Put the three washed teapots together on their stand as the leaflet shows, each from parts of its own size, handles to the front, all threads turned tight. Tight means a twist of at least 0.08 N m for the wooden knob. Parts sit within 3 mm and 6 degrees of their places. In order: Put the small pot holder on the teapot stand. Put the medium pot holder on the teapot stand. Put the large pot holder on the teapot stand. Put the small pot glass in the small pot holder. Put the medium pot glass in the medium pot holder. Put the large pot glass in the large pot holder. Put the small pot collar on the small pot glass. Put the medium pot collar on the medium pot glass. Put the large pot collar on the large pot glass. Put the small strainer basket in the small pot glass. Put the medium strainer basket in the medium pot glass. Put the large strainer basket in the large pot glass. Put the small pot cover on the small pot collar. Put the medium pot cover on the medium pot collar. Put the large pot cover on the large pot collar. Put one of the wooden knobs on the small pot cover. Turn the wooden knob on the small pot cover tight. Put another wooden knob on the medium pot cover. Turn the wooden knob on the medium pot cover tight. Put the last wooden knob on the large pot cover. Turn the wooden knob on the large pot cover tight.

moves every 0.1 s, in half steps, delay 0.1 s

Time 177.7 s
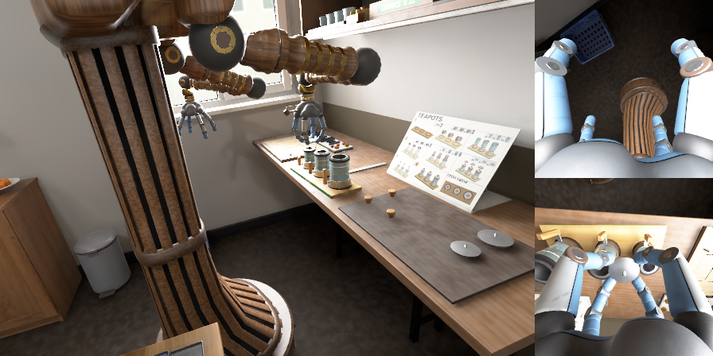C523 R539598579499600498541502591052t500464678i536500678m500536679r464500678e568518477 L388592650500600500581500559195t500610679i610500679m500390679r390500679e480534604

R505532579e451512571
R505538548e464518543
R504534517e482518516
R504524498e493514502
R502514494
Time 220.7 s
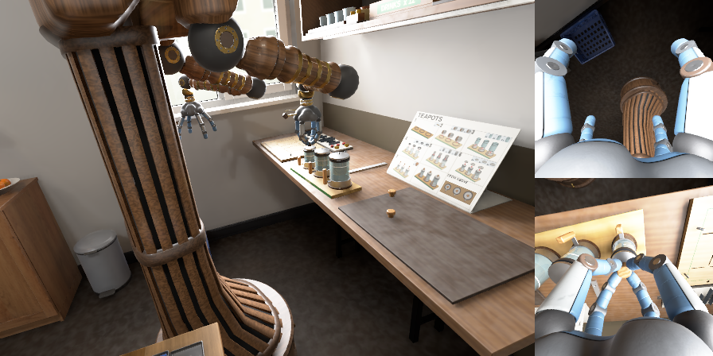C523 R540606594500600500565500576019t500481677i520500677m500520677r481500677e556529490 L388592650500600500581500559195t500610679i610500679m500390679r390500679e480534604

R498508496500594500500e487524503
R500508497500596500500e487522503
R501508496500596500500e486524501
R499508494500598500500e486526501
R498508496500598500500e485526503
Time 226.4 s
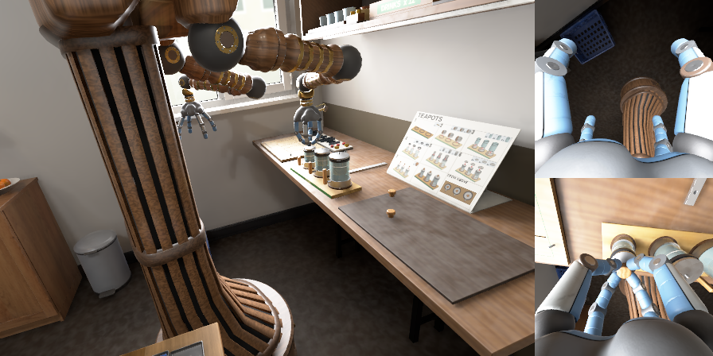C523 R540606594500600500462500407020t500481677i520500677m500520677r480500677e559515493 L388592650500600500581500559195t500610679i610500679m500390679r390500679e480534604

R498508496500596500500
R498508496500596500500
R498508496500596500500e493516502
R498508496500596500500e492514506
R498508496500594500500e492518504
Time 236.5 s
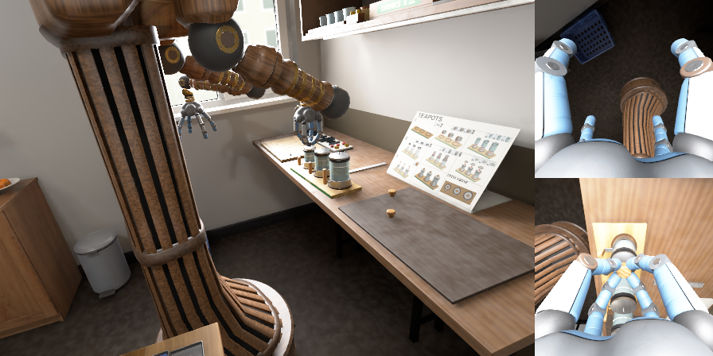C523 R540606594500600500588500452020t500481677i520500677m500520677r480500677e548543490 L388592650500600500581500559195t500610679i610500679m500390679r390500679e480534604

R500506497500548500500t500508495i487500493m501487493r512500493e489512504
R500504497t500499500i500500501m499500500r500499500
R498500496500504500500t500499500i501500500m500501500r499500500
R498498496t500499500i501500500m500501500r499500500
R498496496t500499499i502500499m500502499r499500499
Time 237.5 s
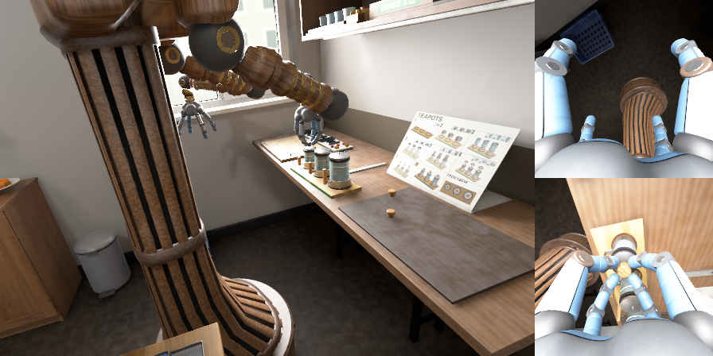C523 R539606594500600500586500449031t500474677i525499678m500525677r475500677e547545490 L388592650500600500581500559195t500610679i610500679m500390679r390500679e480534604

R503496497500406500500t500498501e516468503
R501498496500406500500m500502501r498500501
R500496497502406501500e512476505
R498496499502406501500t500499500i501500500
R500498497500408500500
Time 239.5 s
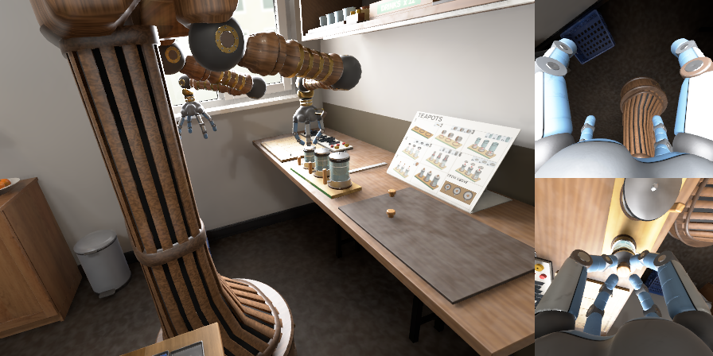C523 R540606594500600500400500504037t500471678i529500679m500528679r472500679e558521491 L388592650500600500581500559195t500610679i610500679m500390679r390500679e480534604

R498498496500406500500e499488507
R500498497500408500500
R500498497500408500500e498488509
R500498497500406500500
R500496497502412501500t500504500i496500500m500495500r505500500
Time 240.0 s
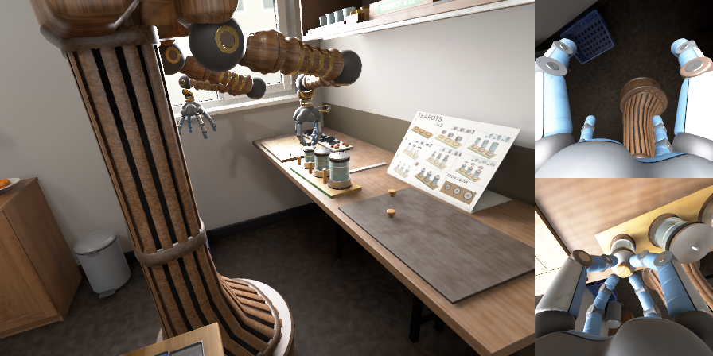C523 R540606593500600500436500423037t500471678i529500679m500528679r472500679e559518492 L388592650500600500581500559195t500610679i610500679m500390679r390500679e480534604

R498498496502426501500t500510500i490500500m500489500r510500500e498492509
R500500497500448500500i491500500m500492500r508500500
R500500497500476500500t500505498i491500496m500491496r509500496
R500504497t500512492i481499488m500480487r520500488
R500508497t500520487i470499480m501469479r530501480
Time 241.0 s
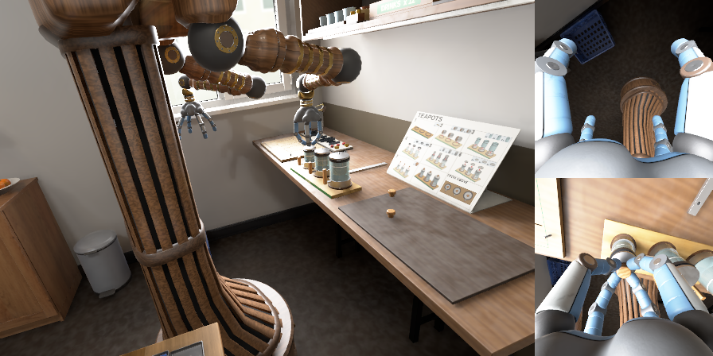C523 R540607594500600500481500402020t500480677i520500677m500520677r481500677e559516492 L388592650500600500581500559195t500610679i610500679m500390679r390500679e480534604

hold
R498516496
R498516496500506500500
R498516496500528500500
R498518496500552500500
R498518496500574500500
R498516496500588500500
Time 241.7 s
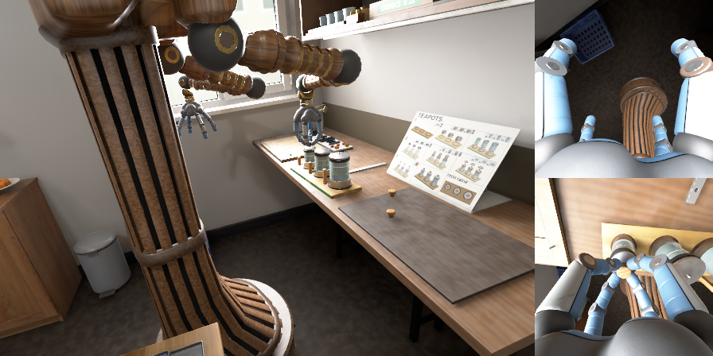C523 R540607594500600500461500408020t500480677i521500677m500520677r481500677e558518492 L388592650500600500581500559195t500610679i610500679m500390679r390500679e480534604

R498516496500594500500
R498518496499594502500
R498518496499594502500e490524500
R498518496500594500500e492520501
R498518496500594500500e491524498
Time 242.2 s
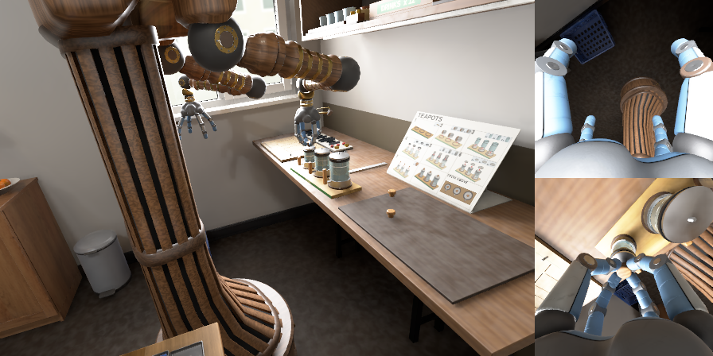C523 R540607594500600500404500471020t500480677i521500677m500520677r481500677e557523492 L388592650500600500581500559195t500610679i610500679m500390679r390500679e480534604

R498516496500596500500e489526501
R498518496500596500500e489526501
R498518496500594500500e489526501
R498518496500594500500e489526501
R498518496500594500500e487526503
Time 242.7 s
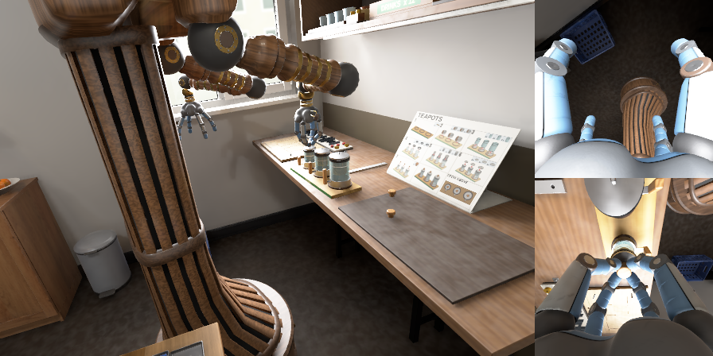C523 R540607594500600500418500557020t500480677i521500677m500520677r481500677e556527491 L388592650500600500581500559195t500610679i610500679m500390679r390500679e480534604

R498518496500594500500e486528501
R498518496500594500500e486528501
R498518496500594500500e486528501
R498518496500596500500e486530501
R498518496500598500500e484530500
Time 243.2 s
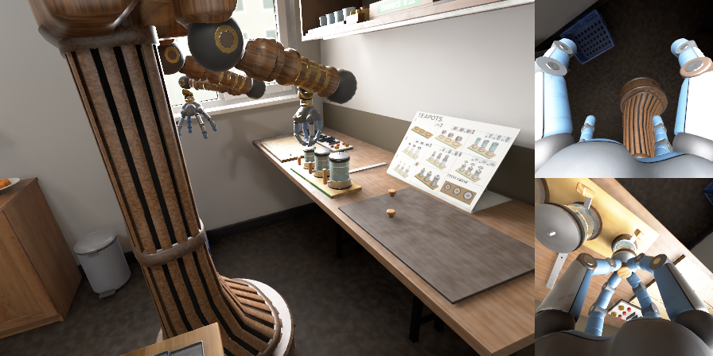C523 R540607594500600500494500600020t500480677i521500677m501520677r481500677e554532490 L388592650500600500581500559195t500610679i610500679m500390679r390500679e480534604

R497516497500598500500e483530502
R495516496500600500500e483530502
R498516496500592500500e483528502
R498516496498578499500e483524502
R498514496500556497500e486518504
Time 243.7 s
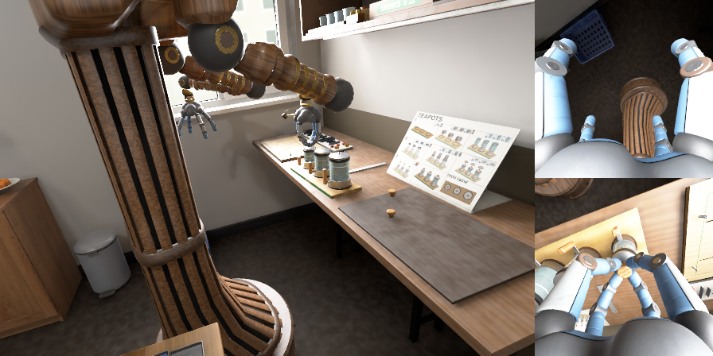C523 R540607594499600500575501566020t500480677i521498678m503520677r482502677e551538490 L388592650500600500581500559195t500610679i610500679m500390679r390500679e480534604

R498512496500526497500e493508502
R501508496500508500500
R501502496
R500500497
hold
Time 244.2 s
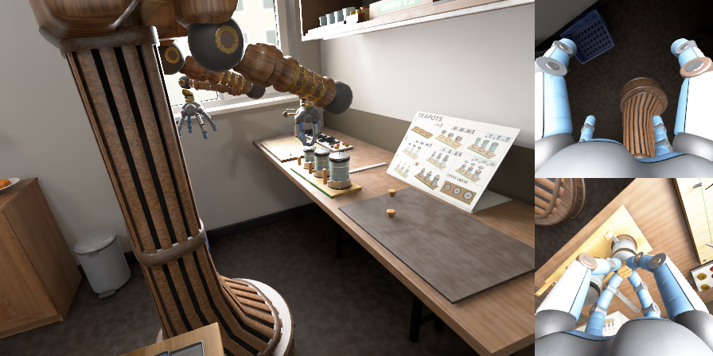C523 R540607594499600500589500545020t500480677i521498678m503520677r482502677e551540489 L388592650500600500581500559195t500610679i610500679m500390679r390500679e480534604

hold
R498498493
R499496492
R502498494
R504498498i468502479
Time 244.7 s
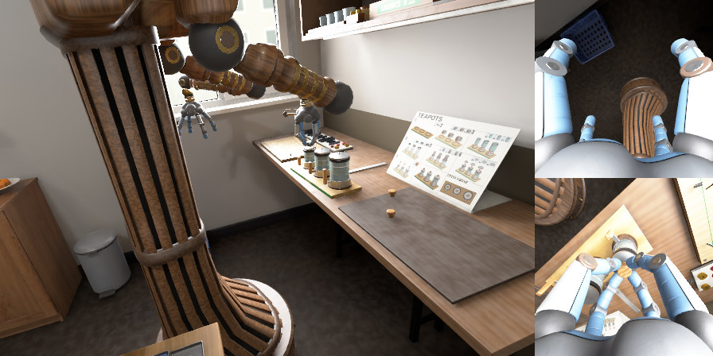C523 R540606593500600500589500545020t500480677i521498678m503520677r482502677e551540489 L388592650500600500581500559195t500610679i610500679m500390679r390500679e480534604

hold
R498498496t500515491i475501485m498476485r522499486
Rt500505497i491500496m499491496r508500496
R498496496t500499500i501500500m500501500r499500500
Rt500499500m500501500r499500500
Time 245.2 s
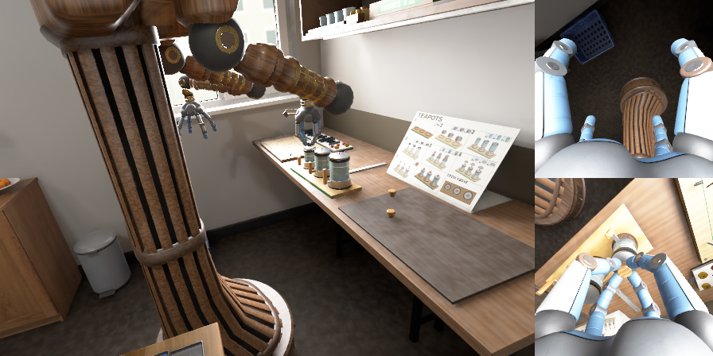C523 R540606593500600500589500545021t500479677i522498678m503520678r481502677e551540489 L388592650500600500581500559195t500610679i610500679m500390679r390500679e480534604

Rt500499500i501500500m500501500r499500500
Rt500498499i501500499m500502499r498500499
Rt500494500i505501500m499506500r493500500
Rt500493501i507501500m498508500r491499501
Ri505502500m498506501
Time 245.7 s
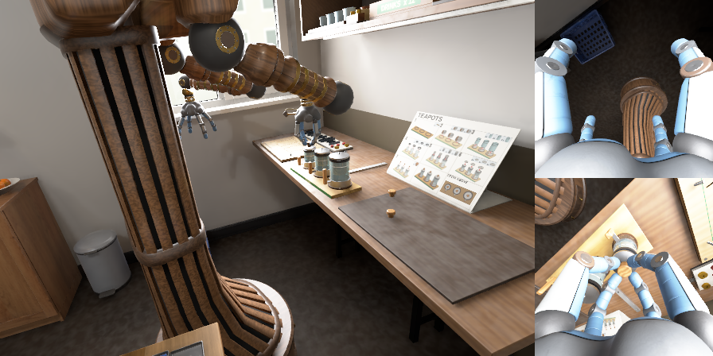C523 R540606593500600500589500545029t500475677i525498678m503524678r477502677e551540489 L388592650500600500581500559195t500610679i610500679m500390679r390500679e480534604

Ri503501500m498504501r496499501
Rr498499501
hold
Rt500499500
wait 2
R501466496500498500500
R505436488500496500500
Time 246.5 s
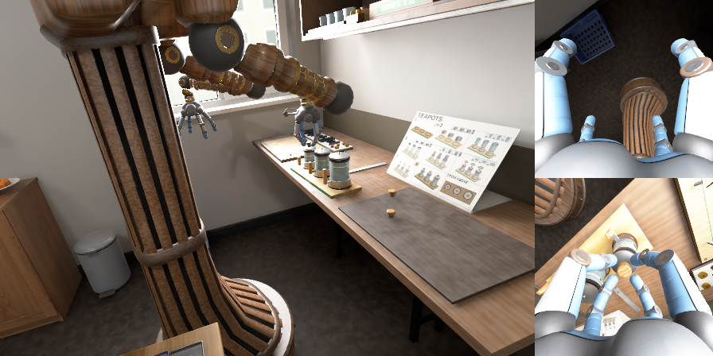C523 R540606593500600500589500545041t500469678i531499678m500530679r469500679e551540489 L388592650500600500581500559195t500610679i610500679m500390679r390500679e480534604

R522428464500484500500
R540440439500470500500e543478455
R551460426500466500500e547482440
R553482420497464500500e542490434
R552496421497462500500
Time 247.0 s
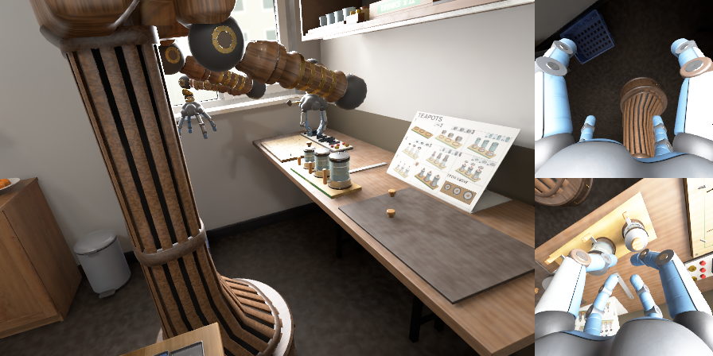C523 R548591582500600501579499561042t500469678i531499678m500530679r469500679e561535478 L388592650500600500581500559195t500610679i610500679m500390679r390500679e480534604

R548502426499462502500
R545506430499464502500
R545508433498464499500e523496441
R544510435498464499500e522492443
R542510436499464502500e517496444
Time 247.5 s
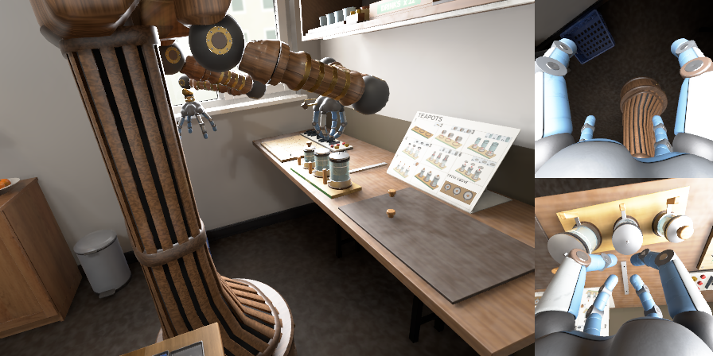C523 R561591562501600501552499585042t500469678i531499678m500530679r469500679e569536459 L388592650500600500581500559195t500610679i610500679m500390679r390500679e480534604

R541512438499464502500e515496445
R540512439500464500500
R538510441500464500500
R540510439498464499500
R540510439498464499500
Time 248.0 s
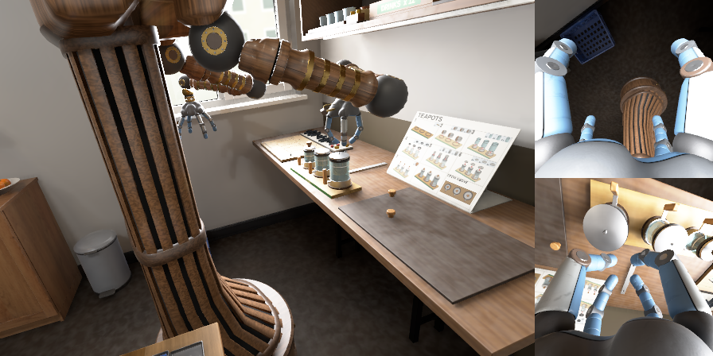C523 R573595546500600501519499598042t500469678i531499678m500530679r469500679e573535441 L388592650500600500581500559195t500610679i610500679m500390679r390500679e480534604

R538510441499464502500e508490450
R540512439499464502500e506488448
R541510438500464500500e504490449
R538512438500464500500e502490447
R541514438500464500500
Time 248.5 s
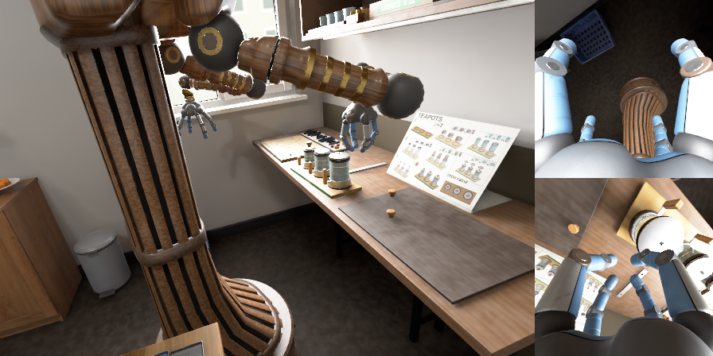C523 R584598529500600500483500599042t500469678i531499678m500530679r469500679e575533425 L389592650500600500581500559195t500610679i610500679m500390679r390500679e480534604

R542518436500464500500
R542522436500464500500
R544530435500464500500
R544538435498464499500e494496456
R542552436498464499500e492500460
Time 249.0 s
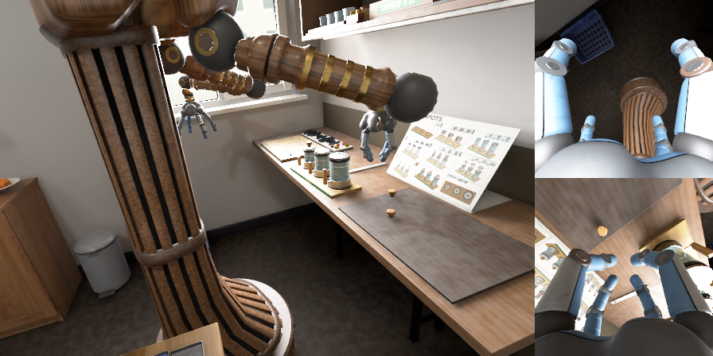C523 R596605512499600501450499586042t500469678i531499678m500530679r469500679e574532409 L389592650500600500581500559195t500610679i610500679m500390679r390500679e480534604

R538564441500466500500e488510467
R527574455501472498500e487520481
R516574472501478498500
R506556487500488500500
R500534497
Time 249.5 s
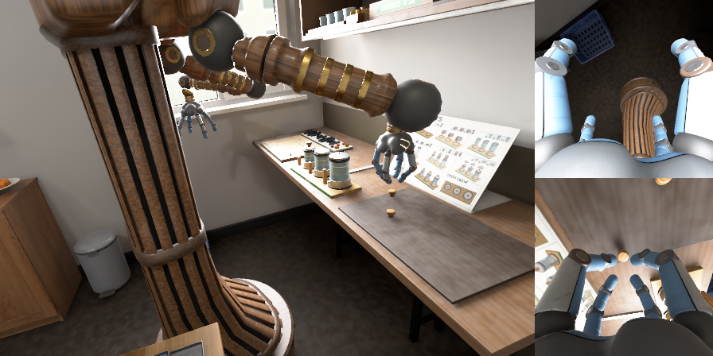C523 R606623498499600501426499568042t500469678i531499678m500530679r469500679e570535401 L389592650500600500581500559195t500610679i610500679m500390679r390500679e480534604

R497518500500500497500
R498510499
R498504499
hold
R498500499
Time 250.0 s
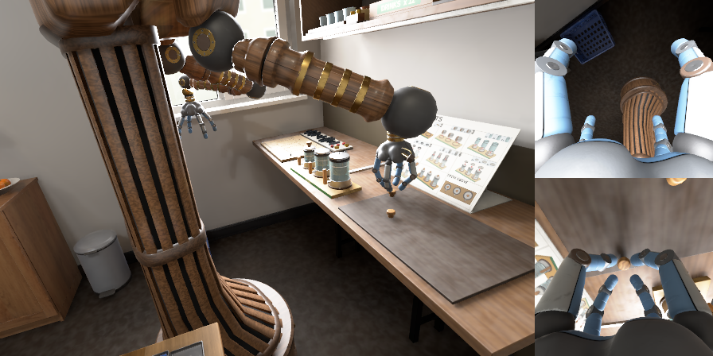C523 R606629498500600500425500566042t500469678i531499678m500530679r469500679e569538402 L389592650500600500581500559195t500610679i610500679m500390679r390500679e480534604

hold
hold
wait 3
R499498502
hold
hold
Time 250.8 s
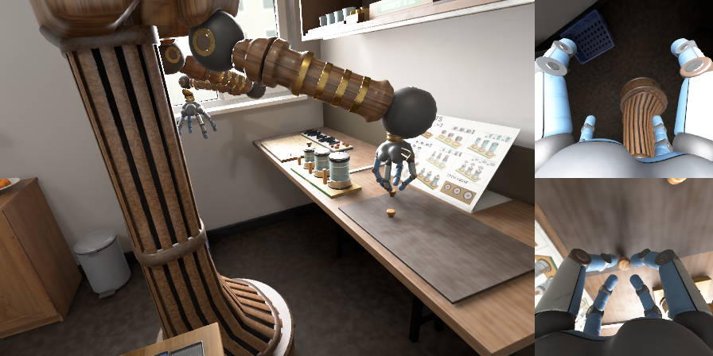C523 R606629499500600500425500566042t500469678i531499678m500530679r469500679e569538402 L389592650500600500581500559195t500610679i610500679m500390679r390500679e480534604

hold
R497508497
R497518497
R498520499
R498516499
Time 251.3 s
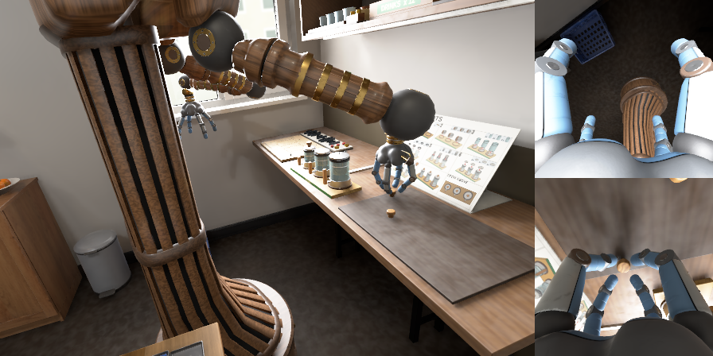C523 R606632498500600500425500566042t500469678i531499678m500530679r469500679e569539403 L389592650500600500581500559195t500610679i610500679m500390679r390500679e480534604

R498510499
R498506499t500502500i498501500m500498500r503500500
R498506499t500507500i493501500m500492500r508500500
R498504499t500511500i489500500m500488500r512500500
Rt500511500i489500500m500489500r511500500
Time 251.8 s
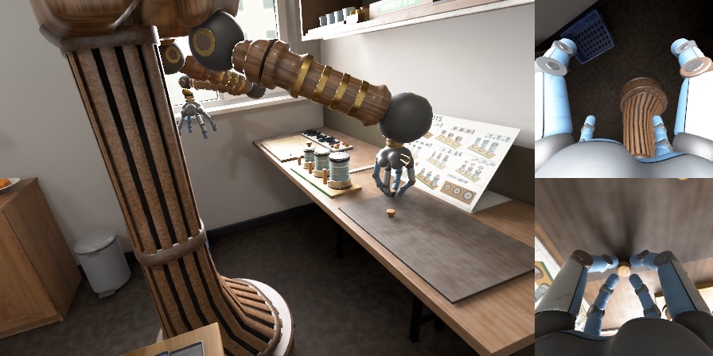C523 R606635498500600500425500566033t500474679i527500679m500526679r474500679e568541403 L389592650500600500581500559195t500610679i610500679m500390679r390500679e480534604

Rt500503499i495500498m500495497r506500497
Rt500509494i486500491m500485490r516500490
Rt500517488i474500483m500473482r527500482
Rt500521487i469500480m499469480r532500479
Rr531500479
